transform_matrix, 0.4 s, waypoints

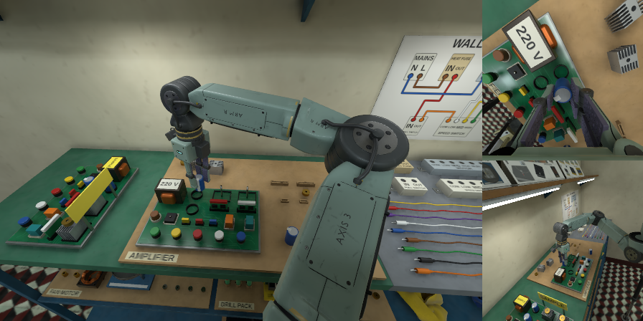R 654 160 107, 0 -1 -100, 88 -47 0, 28. Base. Head 4 38. Camera 242 6 504, 79 5 -62, 7 -100 0
matrix: 0.474 0.880 -0.002 0.654 0.880 -0.474 -0.006 0.160 -0.006 0.001 -1.000 0.107; gripper: 0.028
base: 0.000 0.000 0.000
head: 0.068 0.663

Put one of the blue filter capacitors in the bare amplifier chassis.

matrix: 0.514 0.858 0.005 0.658 0.858 -0.514 0.004 0.176 0.006 0.002 -1.000 0.081; gripper: 0.017
